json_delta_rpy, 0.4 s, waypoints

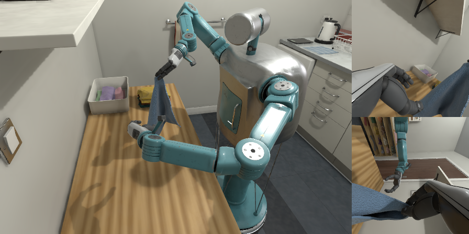R 464 -60 390, 76 2 -65, 23 93 30, 0, tips 19 40 125, 21 54 127, 4 44 125. L 554 104 260, -46 -79 -41, -86 50 0, 47, tips 16 -16 124, 21 -78 125, 4 -78 125. Base. Camera 613 806 772, -21 -80 -56, -97 25 0

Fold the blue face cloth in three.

{"right": {"position": {"x": -0.7, "y": 0.1, "z": -0.1}, "rotation": {"roll": 0.2, "pitch": 0.3, "yaw": -0.4}, "thumb": {"thumb_x": 1.9, "thumb_y": 42.2, "thumb_z": -24.2}, "index": {"index_x": -3.4, "index_y": -29.0, "index_z": -16.7}, "middle": {"middle_x": 0.9, "middle_y": -10.6, "middle_z": -8.0}}, "left": {"position": {"x": 0.1, "y": -0.8, "z": -0.9}, "rotation": {"roll": 0.5, "pitch": -0.1, "yaw": 0.1}, "thumb": {"thumb_x": -0.4, "thumb_y": 0.6, "thumb_z": 0.0}, "index": {"index_x": 0.1, "index_y": -0.4, "index_z": -0.1}, "middle": {"middle_x": 0.0, "middle_y": -0.4, "middle_z": 0.2}}, "base": {"forward": 0.1, "left": -0.5, "turn_left": 0.0}}
